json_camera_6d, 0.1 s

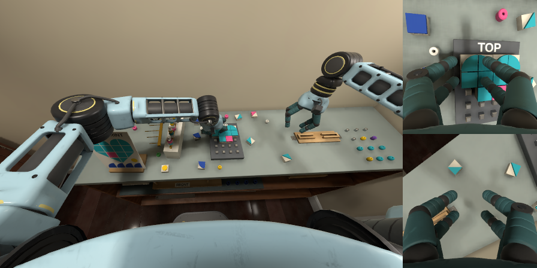R 369 -37 544, -12 72 69, -87 -40 27, 36, tips 19 -26 131, 19 26 131, -19 26 131, -19 -26 131. L 60 -26 635, 19 22 96, 98 -14 -16, 36, tips 19 26 131, 19 -26 131, -19 -26 131, -19 26 131. Base. Head -3 56. Camera 572, 0 -55 -83
{"right": {"position": [0.369, -0.037, 0.544], "rotation": [-0.470, 0.567, -0.676, -0.874, -0.404, 0.269], "gripper": 0.036, "thumb": [0.019, -0.026, 0.131], "index": [0.019, 0.026, 0.131], "middle": [-0.019, 0.026, 0.131], "ring": [-0.019, -0.026, 0.131]}, "left": {"position": [0.060, -0.026, 0.635], "rotation": [-0.103, -0.965, 0.242, 0.977, -0.144, -0.158], "gripper": 0.036, "thumb": [0.019, 0.026, 0.131], "index": [0.019, -0.026, 0.131], "middle": [-0.019, -0.026, 0.131], "ring": [-0.019, 0.026, 0.131]}, "base": [0.000, 0.000, 0.000], "head": [-0.050, 0.980]}

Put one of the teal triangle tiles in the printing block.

{"right": {"position": [0.370, -0.037, 0.544], "rotation": [-0.470, 0.566, -0.677, -0.874, -0.404, 0.269], "gripper": 0.036, "thumb": [0.019, -0.026, 0.131], "index": [0.019, 0.026, 0.131], "middle": [-0.019, 0.026, 0.131], "ring": [-0.019, -0.026, 0.131]}, "left": {"position": [0.057, -0.039, 0.614], "rotation": [-0.101, -0.965, 0.242, 0.978, -0.141, -0.154], "gripper": 0.036, "thumb": [0.019, 0.026, 0.131], "index": [0.019, -0.026, 0.131], "middle": [-0.019, -0.025, 0.131], "ring": [-0.019, 0.025, 0.130]}, "base": [0.000, 0.000, 0.000], "head": [-0.050, 0.980]}
